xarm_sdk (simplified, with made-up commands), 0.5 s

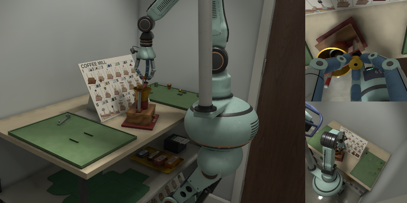R 284 98 215, -2 -4 -100, -59 -81 4, 21, tips 0 -19 146, 16 8 147, -16 10 146. Base. Camera -533 1267 563, 52 -79 -32, -82 -56 6
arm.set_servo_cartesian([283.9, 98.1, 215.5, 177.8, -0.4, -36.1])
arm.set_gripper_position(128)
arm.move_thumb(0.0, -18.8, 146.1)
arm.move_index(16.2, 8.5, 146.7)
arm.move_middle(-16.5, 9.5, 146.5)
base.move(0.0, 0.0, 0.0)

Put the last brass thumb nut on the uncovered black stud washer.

arm.set_servo_cartesian([283.8, 98.0, 213.3, 177.8, -0.4, -36.1])
arm.set_gripper_position(35)
arm.move_thumb(0.0, -13.6, 144.1)
arm.move_index(8.4, 3.8, 142.8)
arm.move_middle(-9.5, 4.5, 143.5)
base.move(0.0, -0.1, 0.0)
